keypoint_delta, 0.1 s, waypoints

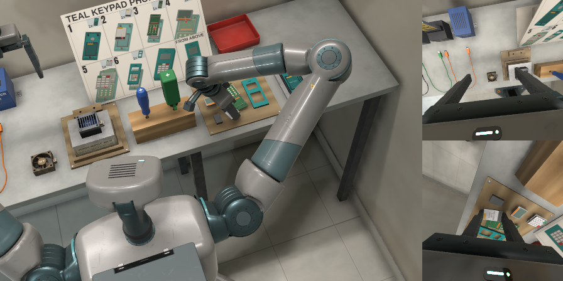R -22 1261 970, 29 93 22, -62 0 79, 52. L -596 1022 916, 0 100 0, 95 0 31, 128. Base. Camera 1286, -5 83 56, 100 6 0

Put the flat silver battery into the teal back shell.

R515482508501498509491506487 L500500500499500500499500500 B500500500
